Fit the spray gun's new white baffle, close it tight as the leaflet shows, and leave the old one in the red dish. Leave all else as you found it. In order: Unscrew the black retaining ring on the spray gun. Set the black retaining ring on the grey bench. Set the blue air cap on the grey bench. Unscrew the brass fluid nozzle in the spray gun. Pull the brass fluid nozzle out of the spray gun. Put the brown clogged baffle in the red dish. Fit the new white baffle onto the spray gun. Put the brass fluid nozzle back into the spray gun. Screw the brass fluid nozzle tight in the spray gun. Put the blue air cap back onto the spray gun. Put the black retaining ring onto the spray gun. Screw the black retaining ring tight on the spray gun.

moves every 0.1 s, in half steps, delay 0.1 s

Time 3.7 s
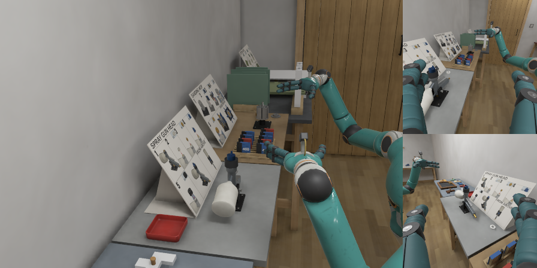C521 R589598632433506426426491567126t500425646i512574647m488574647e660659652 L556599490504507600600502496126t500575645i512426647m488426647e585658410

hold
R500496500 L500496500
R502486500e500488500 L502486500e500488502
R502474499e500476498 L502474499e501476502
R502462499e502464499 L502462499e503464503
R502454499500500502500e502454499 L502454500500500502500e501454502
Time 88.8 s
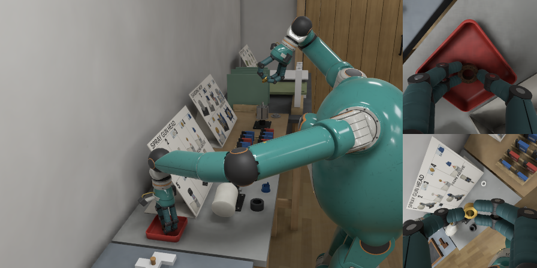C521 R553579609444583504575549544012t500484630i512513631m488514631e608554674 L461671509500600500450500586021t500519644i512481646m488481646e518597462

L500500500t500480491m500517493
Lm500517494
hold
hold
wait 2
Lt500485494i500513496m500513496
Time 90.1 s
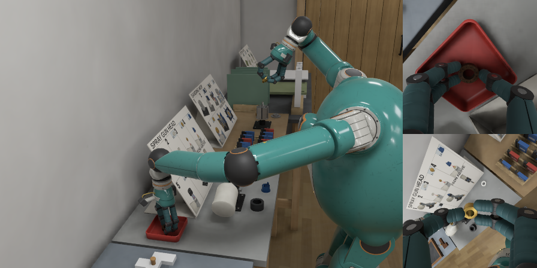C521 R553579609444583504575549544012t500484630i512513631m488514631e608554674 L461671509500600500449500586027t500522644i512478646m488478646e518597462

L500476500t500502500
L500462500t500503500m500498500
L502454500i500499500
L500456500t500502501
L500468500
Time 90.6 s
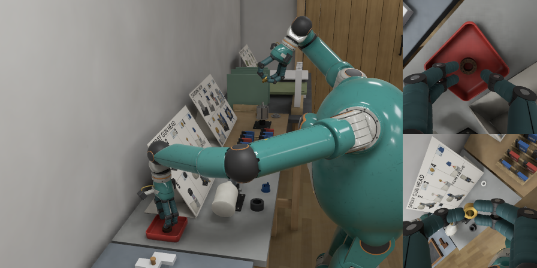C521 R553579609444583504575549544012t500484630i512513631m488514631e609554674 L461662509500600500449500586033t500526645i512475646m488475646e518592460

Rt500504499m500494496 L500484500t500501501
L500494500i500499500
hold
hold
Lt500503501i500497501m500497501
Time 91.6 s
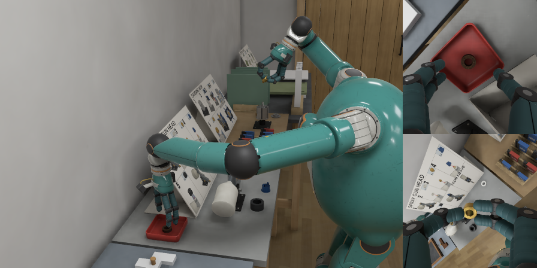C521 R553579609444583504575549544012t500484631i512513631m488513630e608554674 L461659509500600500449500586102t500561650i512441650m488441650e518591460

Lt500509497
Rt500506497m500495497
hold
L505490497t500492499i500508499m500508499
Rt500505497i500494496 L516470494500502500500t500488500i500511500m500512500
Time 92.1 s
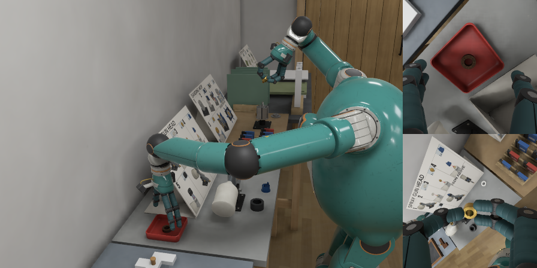C521 R553579609444583504575549544012t500484630i512513631m488513630e608554674 L461659509500600500449500586126t500575646i512427647m488427647e518591460

L528446495t500489499i500510499m500511499
L539430499500504500500t500491499i500510499m500510499
L550422506500506500500t500493500i500511500m500511500
L559420519500508498500t500494500i500512500m500512500
Rt500506497 L564426532499510498500t500494500i500512500m500512500
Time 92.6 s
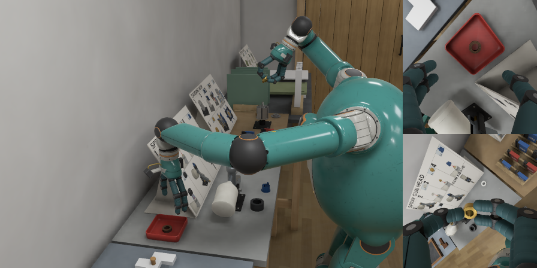C521 R553579609444583504575549544012t500484630i512513631m488513630e609554674 L471643509499600500452499588095t500558646i512445647m488446647e522582452

L567432545499510498500t500494500i500512497m500512496
L566440558500508498500t500493500i500512491m500512490
L566450566500508500500t500492500i500513485m500513485
L566460574500510500500t500491497i500511487m500511488
L563468579500510498500t500491493i500503493m500503493e481482545
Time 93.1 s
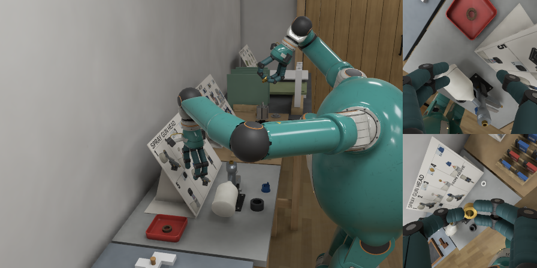C521 R553579609444583504575549544012t500484630i512513631m488513630e608554674 L489626523499600500460500592064t500548646i512466635m488467635e521576457

L560476583500508498500t500491490i500503498m500503498
L559482587500508498500t500487486i500502499
L558490591500508498500t500487495i500504499m500505499
L554496592500510500500t500502501i500501500m500501500
L551504593500510500500t500502499
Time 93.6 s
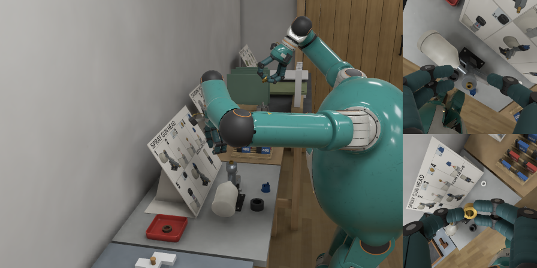C521 R553579609444583504575549544012t500484630i512513631m488513630e608554674 L505621546500600500467500595041t500530633i512471631m488472630e514573475

L547510594500508500500t500501496
L544518595500508498500t500497495
L540524595502508499500t500496498i500504498m500504498
L536532595502508500500t500490497i500510496m500509496
L532538595502510500500t500497499i500501500m500501500
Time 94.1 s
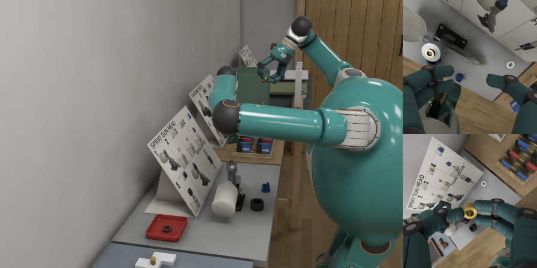C521 R553579609444583504575549544012t500484630i512513631m488513630e608554674 L518625571500600500475500597040t500530630i512473630m488473630e512576500

L526546593500510500500t500502500i500496501m500496501
L520554587500508500500i500494502m500494502
L512562583502508500500
L506570578502508500500
L497578571502510500500
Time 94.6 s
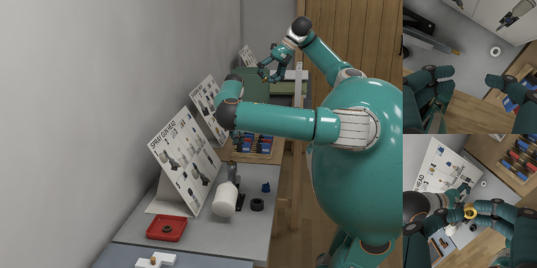C521 R553579609444583504575549544012t500484630i512513631m488513630e608554674 L523640595501600499484501599041t500530629i512471630m488471630e517584523

L488584563502510500500
L481586553501508502500
L478584540
L477570525502502500500
L480554514502502500500
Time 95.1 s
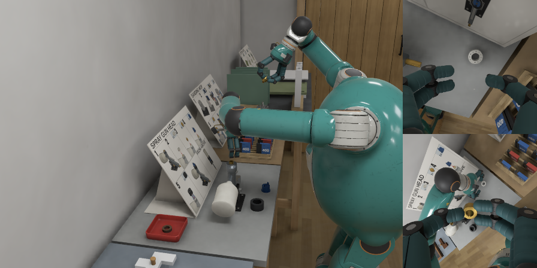C521 R553579609444583504575549544012t500484630i512513631m488513630e608554674 L520661610500600499490501599042t500530629i512471630m488471630e524596536

L488532507
L495514503
hold
hold
L503516497
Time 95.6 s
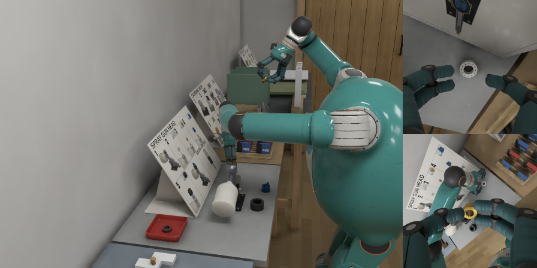C521 R553579609444583504575549544012t500484630i512513631m488513630e609554674 L518667611500600500491500600042t500530629i512471630m488471630e525598537

L507532496
L507538498
L502532500
L500518500
L500506500
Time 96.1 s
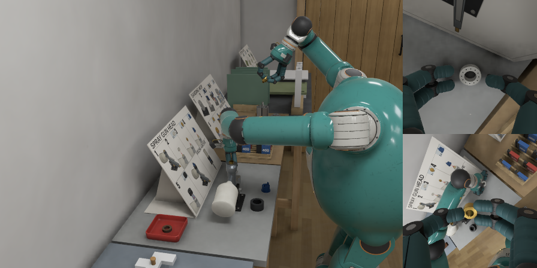C521 R553579609444583504575549544012t500484630i512513631m488513630e608554674 L519675611500600500491500600042t500530629i512471630m488471630e526602537

hold
hold
L500502500
L500504500
L500506500
L500506500
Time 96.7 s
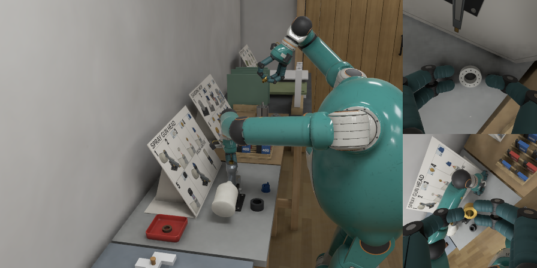C521 R553579609444583504575549544012t500484630i512513631m488513630e609554674 L519676611500600500491500600042t500530629i512471630m488471630e526603537

L500506500
L500506500
L500500500
Lm500500501
hold
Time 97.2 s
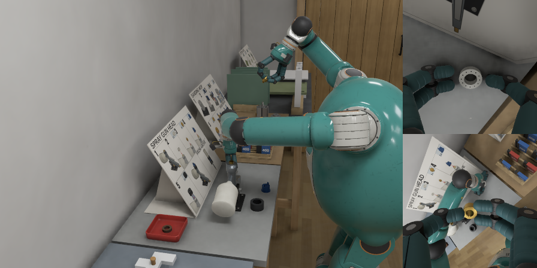C521 R553579609444583504575549544012t500484630i512513631m488513630e608554674 L519676611500600500491500600042t500530629i512471630m488471630e526603537

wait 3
Lt500496500i500503500m500503500
Lt500494500i500505500m500505500
hold
Li500505500m500505500
Lt500498500i500505500m500505500
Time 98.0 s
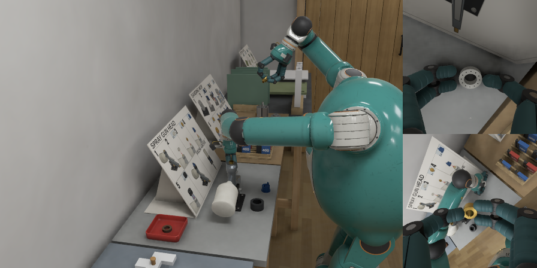C521 R553579609444583504575549544012t500484630i512513631m488513630e609554674 L519676611500600500491500600032t500525629i512475630m488475630e526603537

Lt500498500i500505500m500505500
Lt500497500i500505500m500505500
Lt500497500i500505500m500505500
Lt500501500i500501500m500501500
L500502500t500499498i500501499m500501499
L500504500t500498498
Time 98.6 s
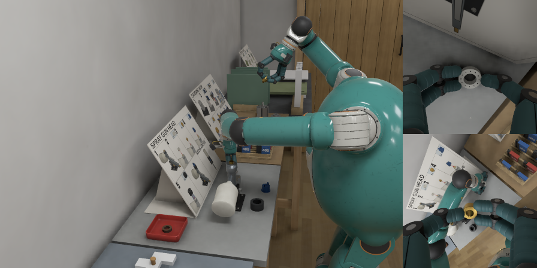C521 R553579609444583504575549544012t500484630i512513631m488513630e609554674 L519676611500600500491500600026t500524630i512481631m488481631e526603537

Lt500495498i500503499m500503499
L500504500t500496499
hold
hold
hold
L500494500
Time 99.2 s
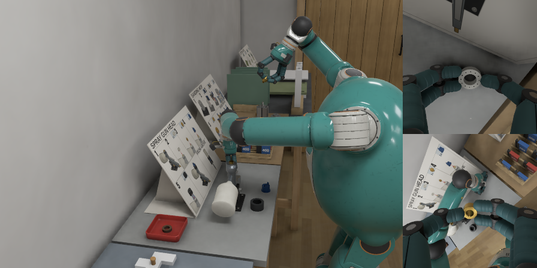C521 R553579609444583504575549544012t500484630i512513631m488513630e609554674 L519676610500600500491500600025t500523629i512481630m488481630e526603537

L500488502
L500482502
L500478500
L501464496
L500450492500502500500
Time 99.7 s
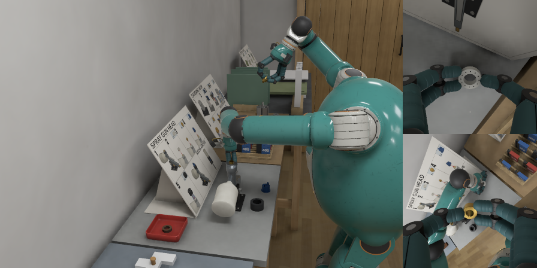C521 R553579609444583504575549544012t500484630i512513631m488513630e608554674 L519671610500600500491500600024t500523629i512481631m488481631e525600536

L500436484500504500500
L501424471498506500500
L498422456498506500500
L499426446500506498500
L499434438500508498500
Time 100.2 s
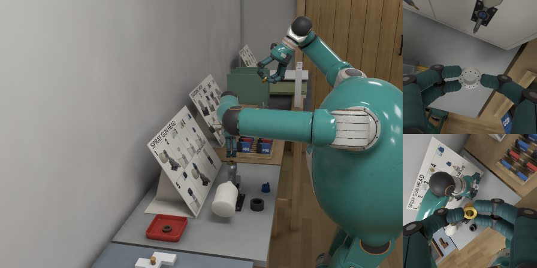C521 R553579609444583504575549544012t500484630i512513631m488513630e609554674 L519652601500600500496500600024t500523629i512481631m488481631e518589526

L498438432498508500500
L497444427498506500500
L498448423500506500500
L497454419498506500500
L498460417499506498500
